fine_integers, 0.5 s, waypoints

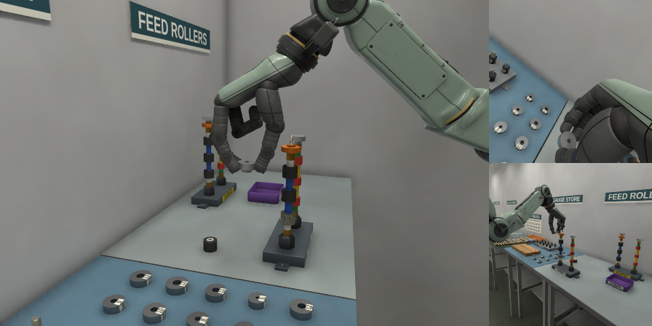R 672 -66 216, -1 1 -100, 95 -32 -1, 20, tips 20 33 148, 31 73 149, 8 73 149, -13 52 67. Base. Camera 724 454 338, -9 -97 -23, -100 9 2
67170,-6574,21577,-25474,-18224,69,2027,2024,3344,14823,3052,7300,14944,824,7262,14919,-1331,5196,6726,0,0,0

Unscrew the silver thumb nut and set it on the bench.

67439,-11739,8600,-28892,-12327,78,570,2087,4535,14550,2942,6642,14743,805,6748,14713,-1330,5204,6729,21,0,2
